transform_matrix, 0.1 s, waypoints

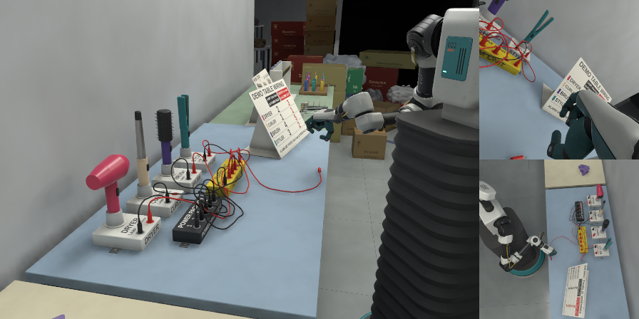R 236 -427 940, 3 -38 -92, 54 -77 34, 15, tips 18 26 106, 18 68 108, 7 43 74, -10 41 66, -21 39 59. Base. Camera 930 880 1379, -27 -90 -34, -96 29 0
matrix: 0.840 0.542 0.033 0.236 0.511 -0.770 -0.382 -0.427 -0.182 0.338 -0.924 0.940; gripper: 0.015; thumb: 0.018 0.026 0.106; index: 0.018 0.068 0.108; middle: 0.007 0.043 0.074; ring: -0.010 0.041 0.066; little: -0.021 0.039 0.059
base: 0.000 0.000 0.000

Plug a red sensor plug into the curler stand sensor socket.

matrix: 0.796 0.605 -0.008 0.230 0.553 -0.734 -0.394 -0.426 -0.244 0.310 -0.919 0.930; gripper: 0.014; index: 0.018 0.068 0.107; middle: 0.006 0.043 0.074
base: 0.000 0.000 -0.001
